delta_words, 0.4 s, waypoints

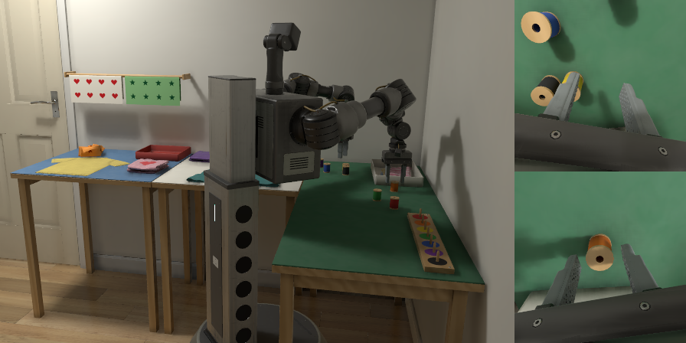R 570 523 1913, 0 100 0, -100 0 0, 50. L 414 495 2267, 0 100 0, 54 0 84, 49. Base. Camera 1332, 0 25 97, 100 -1 0

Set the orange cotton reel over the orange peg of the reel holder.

R down 32 tipaway 0 L right 3 down 8 near 14 tipaway 0 B500500500
